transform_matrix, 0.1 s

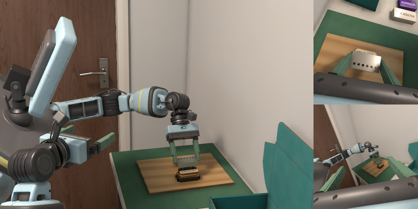R 386 -140 1132, 38 92 -7, 93 -38 3, 110. L 637 226 878, 18 -56 -81, -95 -30 0, 71. Camera 599 -1050 1552, -5 94 -35, 100 6 1
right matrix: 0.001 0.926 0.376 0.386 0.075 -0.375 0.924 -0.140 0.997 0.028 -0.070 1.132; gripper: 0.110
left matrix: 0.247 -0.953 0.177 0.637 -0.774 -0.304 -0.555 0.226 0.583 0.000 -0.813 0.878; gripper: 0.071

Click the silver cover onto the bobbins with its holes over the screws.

right matrix: 0.000 0.927 0.376 0.386 0.075 -0.375 0.924 -0.140 0.997 0.028 -0.070 1.132
left matrix: 0.242 -0.956 0.168 0.638 -0.776 -0.295 -0.557 0.227 0.582 0.004 -0.813 0.877; gripper: 0.061
